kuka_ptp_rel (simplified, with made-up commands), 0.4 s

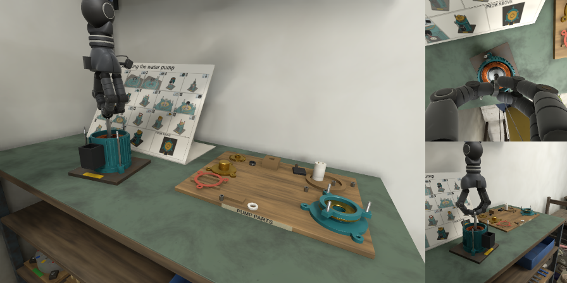R joints 92 27 -109 108 -72 -5 -70, 681 -66 178, 0 0 -100, -49 -87 0, 5, tips 0 -16 159, 15 11 160, -15 11 159. Torso joints 886. Base. Camera 141 -498 303, 93 20 -30, 22 -97 4

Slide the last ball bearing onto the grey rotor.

PTP_REL {A1 0.57, A2 0.13, A3 0.41, A4 0.39, A5 -0.52, A6 0.57, A7 0.29}
GRIP(0.0)
